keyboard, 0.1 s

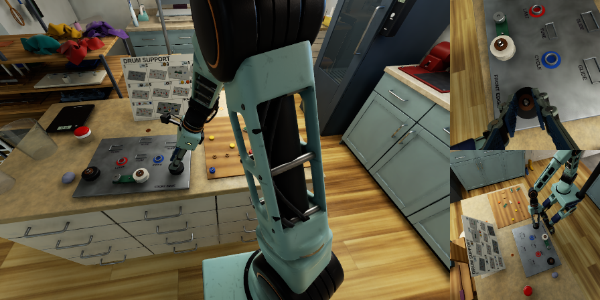R -188 531 419, -47 88 -7, -13 0 99, 27. Base. Camera 611, 0 74 67, 100 0 0

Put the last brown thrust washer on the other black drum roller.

> f2 x6
